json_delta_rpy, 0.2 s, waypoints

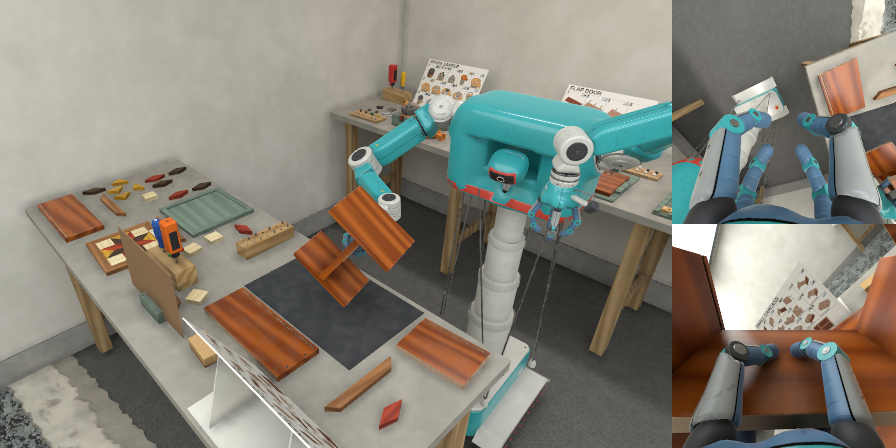R 622 -167 243, 98 20 -6, -9 14 -99, 22, tips 0 -17 121, 18 0 121, 0 18 122, -18 0 121. L 381 240 350, 1 0 -100, 94 35 1, 41, tips 0 28 123, 27 0 123, 0 -27 123, -27 0 123. Base. Camera 1425 531 967, -62 -59 -52, -68 73 -2

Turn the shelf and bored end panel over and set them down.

{"right": {"position": {"x": 15.9, "y": -3.1, "z": -23.9}, "rotation": {"roll": -17.2, "pitch": -3.7, "yaw": -2.7}, "grip": 0.05, "thumb": {"thumb_x": 0.0, "thumb_y": 29.4, "thumb_z": -22.5}, "index": {"index_x": -39.9, "index_y": 0.0, "index_z": -37.0}, "middle": {"middle_x": 0.0, "middle_y": -40.1, "middle_z": -38.1}, "ring": {"ring_x": 39.0, "ring_y": 0.0, "ring_z": -36.9}}, "left": {"position": {"x": -0.6, "y": 0.3, "z": 0.5}, "rotation": {"roll": 0.0, "pitch": -0.1, "yaw": 0.0}, "thumb": {"thumb_x": 0.0, "thumb_y": -0.3, "thumb_z": 0.1}, "index": {"index_x": 0.3, "index_y": 0.0, "index_z": 0.1}, "middle": {"middle_x": 0.0, "middle_y": 0.4, "middle_z": -0.1}, "ring": {"ring_x": 0.2, "ring_y": 0.0, "ring_z": 0.0}}, "base": {"forward": -0.1, "left": 0.0, "turn_left": 0.0}}
